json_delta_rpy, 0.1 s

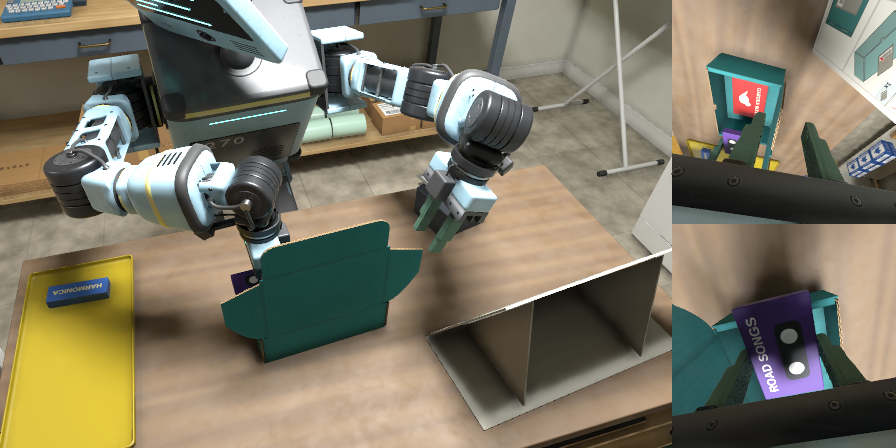R 584 -72 117, 0 -1 -100, -100 1 0, 68. L 675 181 230, -2 -36 -93, 100 1 -3, 41. Base. Camera 1186 -169 815, -68 26 -68, 34 94 1

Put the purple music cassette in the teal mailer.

{"right": {"position": {"x": 0.8, "y": 27.2, "z": -3.8}, "rotation": {"roll": -0.1, "pitch": 0.1, "yaw": 0.2}, "grip": 0.59}}
